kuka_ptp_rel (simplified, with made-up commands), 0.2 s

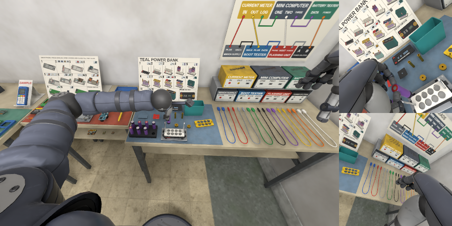R joints 113 53 -69 120 -93 102 -114, 445 -193 440, 0 0 -100, 100 0 0, 96, tips 15 -12 123, 21 106 124, 4 106 125, -13 107 122, -28 104 102. L joints 72 46 -81 116 40 -88 86, 541 188 144, 1 0 -100, -95 -30 -1, 5, tips 18 -32 106, 18 -60 108, 6 -45 63, -10 -42 56, -22 -42 51. Torso joints 759. Base. Camera 126 28 619, 66 24 -71, 34 -94 0

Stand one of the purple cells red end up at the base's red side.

R: PTP_REL {A1 -0.03, A2 -0.01, A3 -0.03, A4 -0.05, A5 -0.04, A6 -0.03, A7 -0.05}
L: PTP_REL {A1 -1.41, A2 0.01, A3 -0.75, A4 0.06, A5 -2.31, A6 1.01, A7 1.05}
L: GRIP(0.0)
